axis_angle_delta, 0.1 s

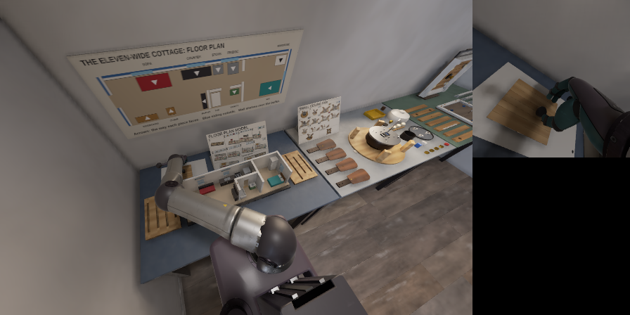R 723 253 60, 0 0 -100, 100 -8 0, 35, tips 15 22 125, 23 72 126, 6 71 125, -10 40 66, -21 39 60. Base. Camera 14 129 942, 58 -23 -78, -36 -93 0

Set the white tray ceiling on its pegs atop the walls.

position: 0.0 0.0 -0.3; gripper: 3.5; thumb: 0.1 0.0 -0.1; index: 0.0 0.0 -0.1; middle: -0.1 0.0 0.0; little: 0.0 0.0 0.0
base: 0.0 0.0 0.0
